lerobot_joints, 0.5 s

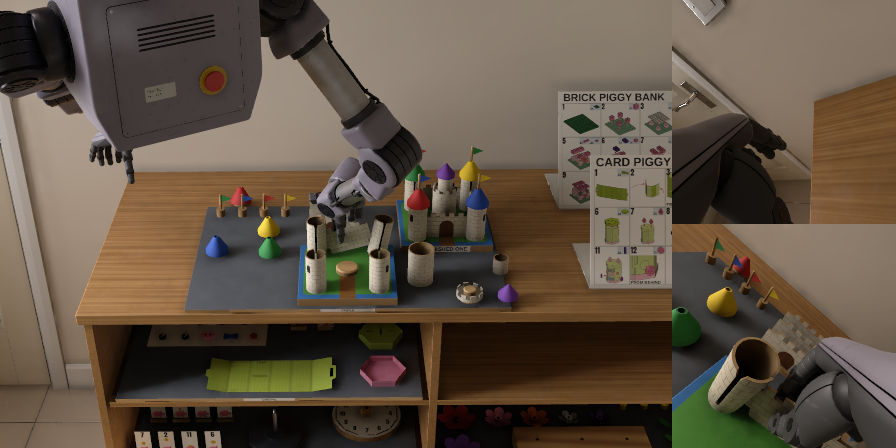R joints -36 26 88 -6 -25 50, 224 -470 80, -5 2 -100, 91 -42 -6, 1, tips 15 37 124, 21 54 125, 5 52 125, -12 43 55, -28 40 51. L joints 53 -23 8 136 33 -135, 615 -95 184, 0 0 -100, -100 0 0, 96, tips 15 12 123, 26 -105 124, 5 -106 125, -16 -106 122, -40 -102 103. Torso joints 709. Base. Camera -1389 497 1251, 74 -44 -52, -51 -86 -1
{"right_j1.pos": -35.6, "right_j2.pos": 25.9, "right_j3.pos": 88.2, "right_j4.pos": -6.2, "right_j5.pos": -24.9, "right_j6.pos": 50.3, "right_grip.pos": 1, "right_thumb_x.pos": 15.5, "right_thumb_y.pos": 36.8, "right_thumb_z.pos": 124.1, "right_index_x.pos": 21.1, "right_index_y.pos": 54.3, "right_index_z.pos": 125.0, "right_middle_x.pos": 5.0, "right_middle_y.pos": 51.9, "right_middle_z.pos": 125.2, "right_ring_x.pos": -11.8, "right_ring_y.pos": 42.9, "right_ring_z.pos": 55.2, "right_little_x.pos": -27.8, "right_little_y.pos": 40.2, "right_little_z.pos": 50.8, "left_j1.pos": 53.1, "left_j2.pos": -23.4, "left_j3.pos": 8.0, "left_j4.pos": 136.3, "left_j5.pos": 33.4, "left_j6.pos": -134.6, "left_grip.pos": 100, "left_thumb_x.pos": 15.0, "left_thumb_y.pos": 12.0, "left_thumb_z.pos": 123.1, "left_index_x.pos": 25.9, "left_index_y.pos": -105.4, "left_index_z.pos": 124.4, "left_middle_x.pos": 5.0, "left_middle_y.pos": -106.2, "left_middle_z.pos": 125.3, "left_ring_x.pos": -16.1, "left_ring_y.pos": -106.3, "left_ring_z.pos": 121.7, "left_little_x.pos": -39.7, "left_little_y.pos": -102.0, "left_little_z.pos": 103.2, "t1.pos": 708.8, "forward.pos": 0.0, "left.pos": 0.0, "turn_left.pos": 0.0}

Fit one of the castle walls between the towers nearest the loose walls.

{"right_j1.pos": -35.6, "right_j2.pos": 25.9, "right_j3.pos": 88.2, "right_j4.pos": -6.2, "right_j5.pos": -24.9, "right_j6.pos": 50.3, "right_grip.pos": 14, "right_thumb_x.pos": 15.4, "right_thumb_y.pos": 31.4, "right_thumb_z.pos": 124.2, "right_index_x.pos": 21.1, "right_index_y.pos": 59.8, "right_index_z.pos": 125.0, "right_middle_x.pos": 5.0, "right_middle_y.pos": 61.1, "right_middle_z.pos": 125.1, "right_ring_x.pos": -11.8, "right_ring_y.pos": 39.9, "right_ring_z.pos": 61.2, "right_little_x.pos": -27.8, "right_little_y.pos": 39.2, "right_little_z.pos": 54.8, "left_j1.pos": 53.1, "left_j2.pos": -23.4, "left_j3.pos": 8.0, "left_j4.pos": 136.3, "left_j5.pos": 33.4, "left_j6.pos": -134.6, "left_grip.pos": 100, "left_thumb_x.pos": 15.0, "left_thumb_y.pos": 11.9, "left_thumb_z.pos": 123.1, "left_index_x.pos": 25.9, "left_index_y.pos": -105.4, "left_index_z.pos": 124.4, "left_middle_x.pos": 5.0, "left_middle_y.pos": -106.2, "left_middle_z.pos": 125.3, "left_ring_x.pos": -16.1, "left_ring_y.pos": -106.3, "left_ring_z.pos": 121.7, "left_little_x.pos": -39.7, "left_little_y.pos": -102.0, "left_little_z.pos": 103.2, "t1.pos": 708.8, "forward.pos": -0.1, "left.pos": 0.1, "turn_left.pos": 0.0}
